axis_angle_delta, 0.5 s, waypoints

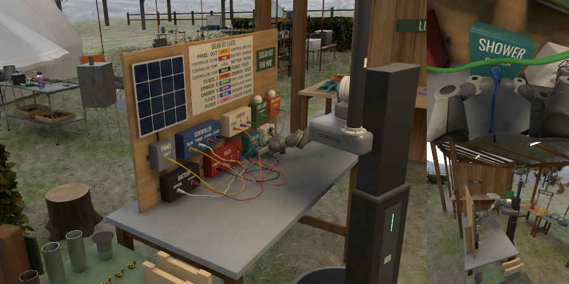R 695 -50 55, 91 19 -36, 28 -94 21, 9, tips 0 -18 156, 30 121 160, 0 14 159, -30 120 161. Base. Camera -923 1365 851, 78 -53 -33, -57 -82 -4

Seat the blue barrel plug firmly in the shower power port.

position: -0.5 -0.2 0.7; rotation: -0.20 0.43 -0.88 0.1; gripper: 2.0; thumb: 0.0 -0.5 0.2; index: 0.0 0.4 -0.4; middle: 0.0 0.6 0.2; ring: 0.0 0.4 -0.4
